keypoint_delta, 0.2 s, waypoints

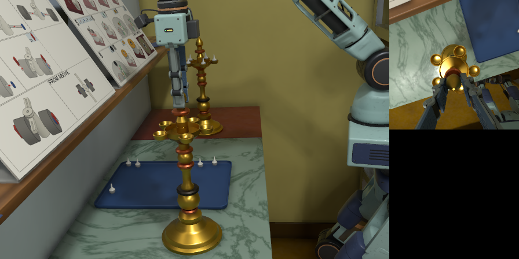R -50 253 884, 0 100 0, 19 0 98, 29. Base. Camera 630, -3 36 93, 100 7 0

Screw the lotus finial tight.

R498500497495499530501499466 B500500500
